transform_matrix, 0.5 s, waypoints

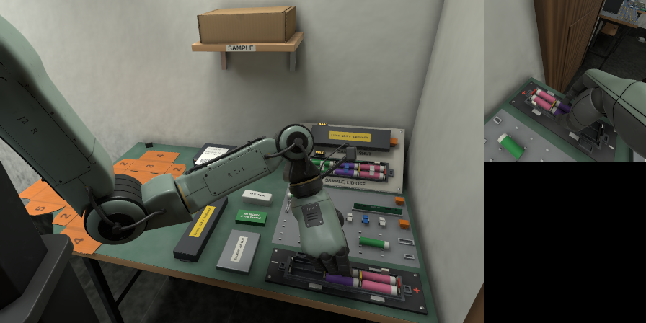R 84 -532 66, 10 -43 -90, -96 21 -21, 14, tips 20 33 149, 21 80 150, 8 52 88, -14 49 80. Base. Camera -344 -315 578, 86 -4 -51, -9 -99 -6
matrix: -0.277 -0.956 0.101 0.084 -0.877 0.208 -0.434 -0.532 0.394 -0.208 -0.895 0.066; gripper: 0.014; thumb: 0.020 0.033 0.149; index: 0.021 0.080 0.150; middle: 0.008 0.052 0.088; ring: -0.014 0.049 0.080
base: 0.000 0.000 0.000

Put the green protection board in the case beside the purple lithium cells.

matrix: 0.474 -0.844 0.251 0.144 -0.826 -0.525 -0.205 -0.569 0.305 -0.110 -0.946 0.068; gripper: 0.015; index: 0.021 0.079 0.150; middle: 0.008 0.052 0.090; ring: -0.014 0.048 0.079
